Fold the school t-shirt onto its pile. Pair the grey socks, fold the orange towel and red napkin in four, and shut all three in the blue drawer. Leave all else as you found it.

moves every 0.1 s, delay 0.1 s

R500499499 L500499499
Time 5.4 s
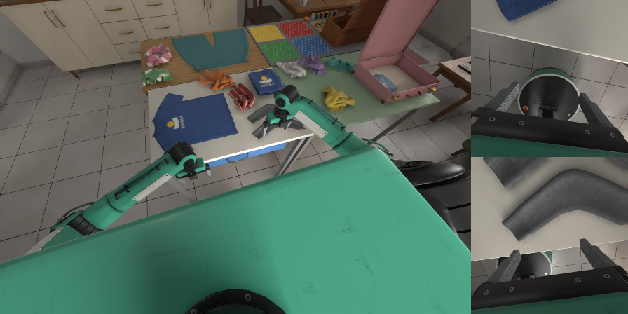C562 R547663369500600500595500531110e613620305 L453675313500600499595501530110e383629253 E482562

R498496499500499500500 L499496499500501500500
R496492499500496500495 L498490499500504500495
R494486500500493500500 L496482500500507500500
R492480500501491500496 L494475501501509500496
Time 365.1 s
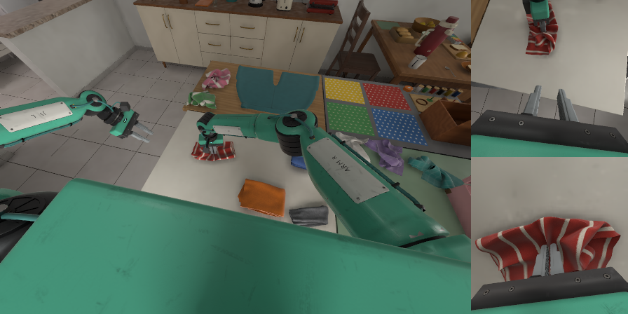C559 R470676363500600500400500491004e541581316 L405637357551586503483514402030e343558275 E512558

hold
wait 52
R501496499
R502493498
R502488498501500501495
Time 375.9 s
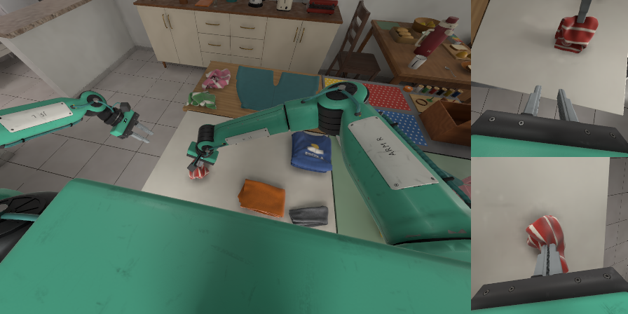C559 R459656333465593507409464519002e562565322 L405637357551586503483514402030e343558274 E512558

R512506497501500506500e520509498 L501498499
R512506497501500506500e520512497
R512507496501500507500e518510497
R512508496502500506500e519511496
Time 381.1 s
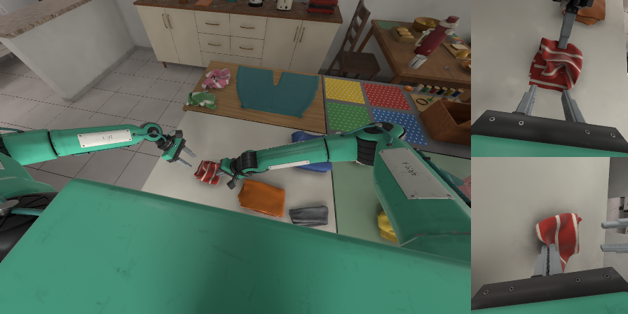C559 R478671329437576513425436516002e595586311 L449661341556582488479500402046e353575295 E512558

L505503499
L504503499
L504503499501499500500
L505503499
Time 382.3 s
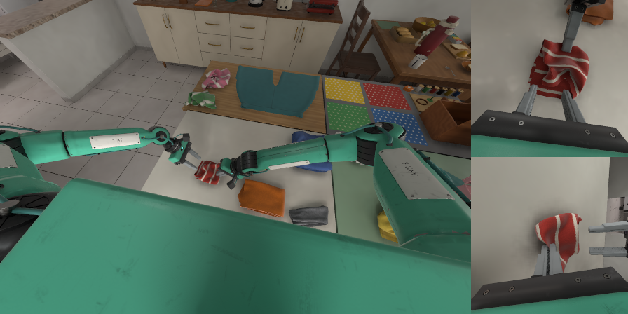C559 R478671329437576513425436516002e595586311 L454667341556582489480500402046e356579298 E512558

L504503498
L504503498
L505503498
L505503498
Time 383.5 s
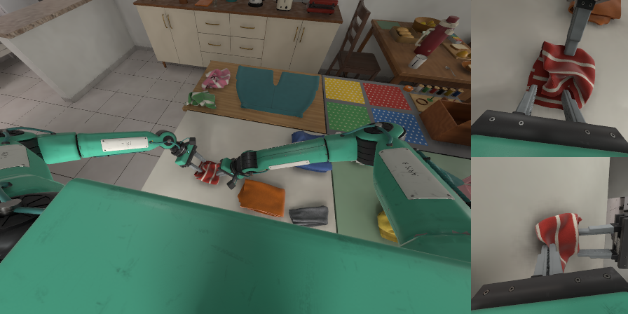C559 R478671329437576513425435516002e595586311 L459672341556582488480500402046e360583301 E512558

hold
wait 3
L502499499
hold
L503499498500500500497
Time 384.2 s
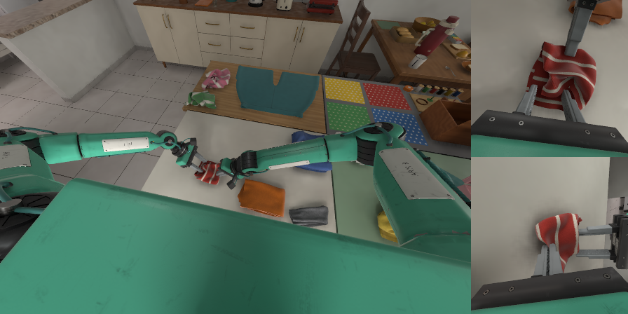C559 R478671329437576513425435516002e595586311 L459672341556582489480500402046e360584301 E512558

L503499498
L503499498500501500469
hold
L502499499
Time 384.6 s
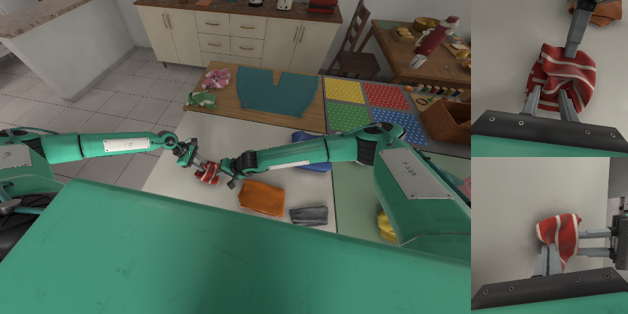C559 R478671329437576513425435516002e595586311 L460672340556582488479500402014e360584302 E512558

hold
hold
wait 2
L500499499500500500493
L500499499500500500493
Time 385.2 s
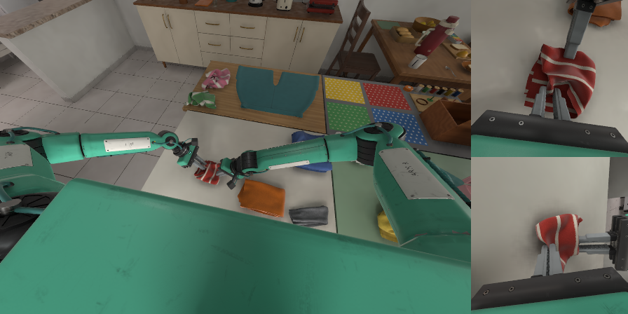C559 R478671329437576513425435516002e595586311 L460672340556582488479500402013e360584302 E512558

L501499499500500500495
L501499499500500500495
L501499499500500501495
hold
hold
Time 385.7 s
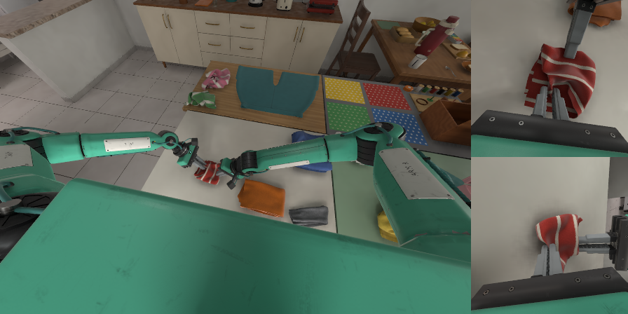C559 R478671329437576513425435516002e595586311 L460672340556582488479499402010e361584302 E512558

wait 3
L500498499
L500497499
L500495500
L500494500501500499500
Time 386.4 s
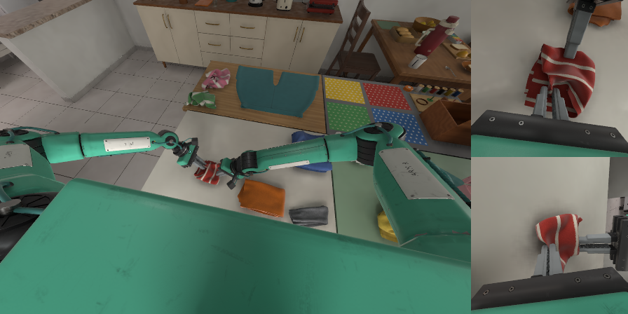C559 R478671329437576513425435516002e595586311 L460672340556582488479500402010e360584302 E512558

L499494500
L499494499
L500493500
L500493500
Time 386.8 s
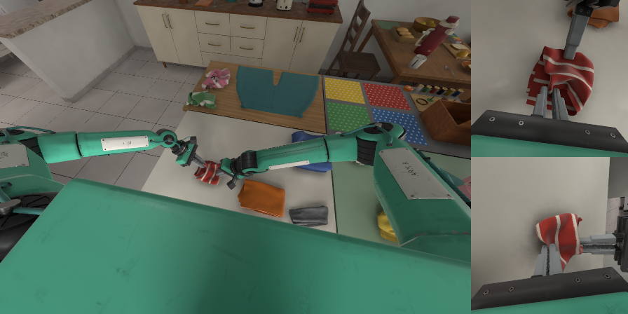C559 R478671329437576513425435516002e595586311 L460670341556582488479501402010e359583301 E512558

L500494499
L500494499
L501493500
L501493501
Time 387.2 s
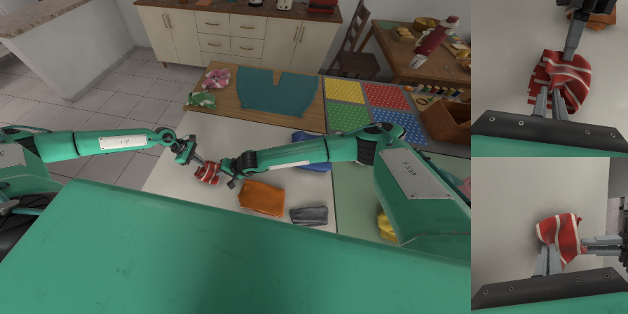C559 R478671329437576513425435516002e595586311 L459667341556582488479500402010e359581301 E512558

L501494500
L501493500
L501493500
L501493500
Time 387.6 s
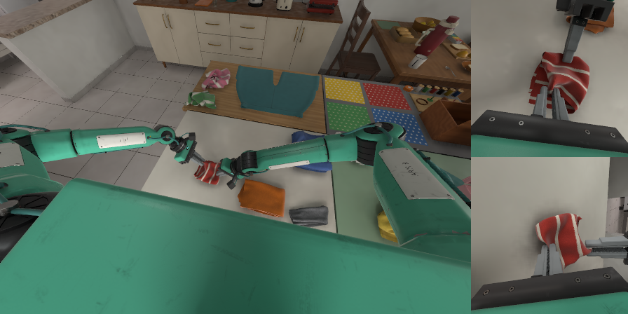C559 R478671329437576513425435516002e595586311 L460665342556582488479500402010e358581301 E512558

L502494500
L502494499
L502494499
L502494500
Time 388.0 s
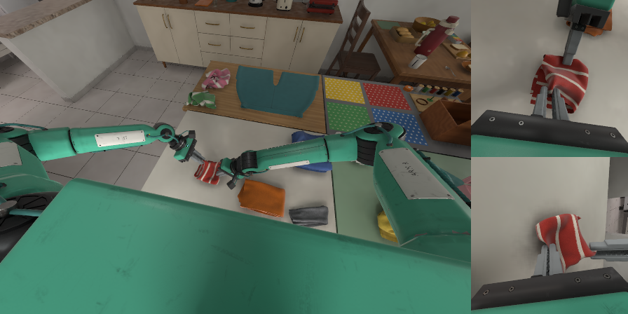C559 R478671329437576513425435516002e595586311 L460662342556582488479500402010e358580301 E512558

L503494500
L503493500
L503493500
L503494499
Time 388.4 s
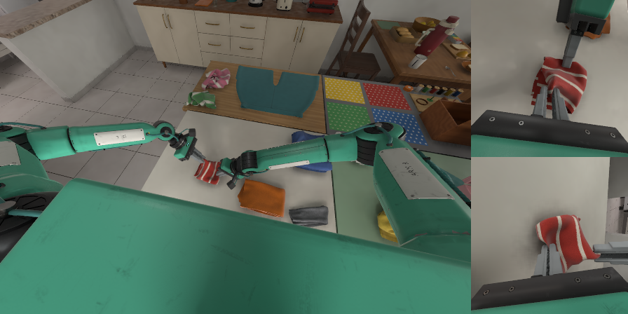C559 R478671329437576513425435516002e595586311 L461660342556582488479500402010e358579301 E512558

L503494499
L503494499
L503495499
L503496499
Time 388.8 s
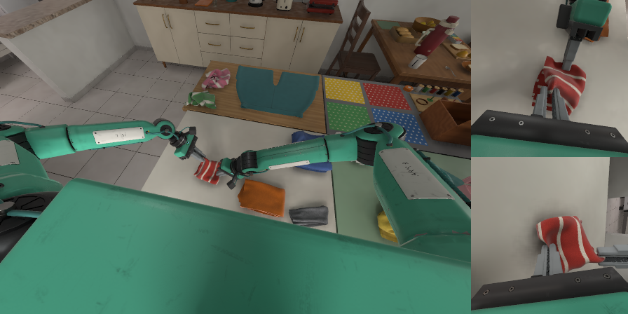C559 R478671329437576513425435516002e595586311 L462658343556582488479500402010e358579302 E512558

hold
hold
hold
L500499499500499500500
L499499499
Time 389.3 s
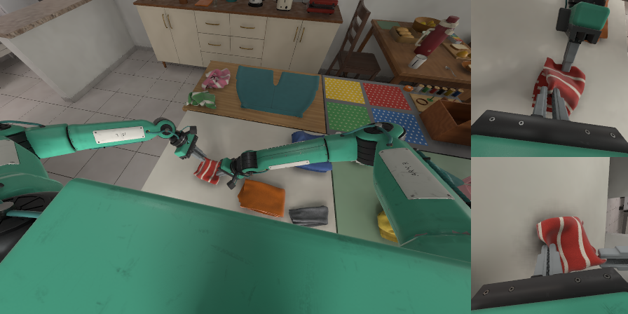C559 R478671329437576513425435516002e595586311 L462657343556582488479500402010e358579302 E512558

L498500499
L497501498
L496502498
L496503498
